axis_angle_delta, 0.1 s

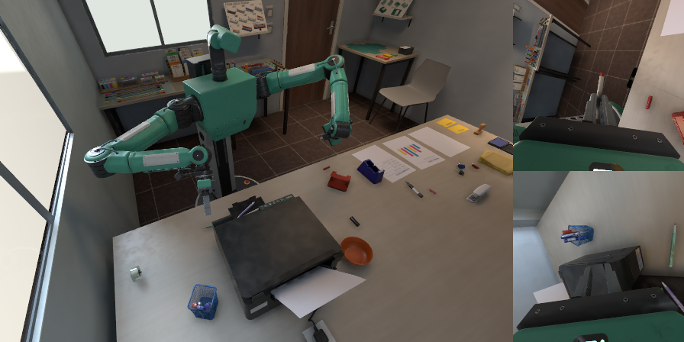R 558 -390 233, 55 -30 -78, -73 27 -62, 24. L 483 366 212, -64 42 -65, 71 0 -70, 8. Base. Camera 1121 -571 927, -60 44 -67, 61 79 -2

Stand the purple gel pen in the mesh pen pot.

right position: -2.9 5.9 -0.1; rotation: 0.52 -0.09 -0.85 25.1
left position: 0.0 0.0 0.0; gripper: 0.8
base: 0.0 0.0 0.0
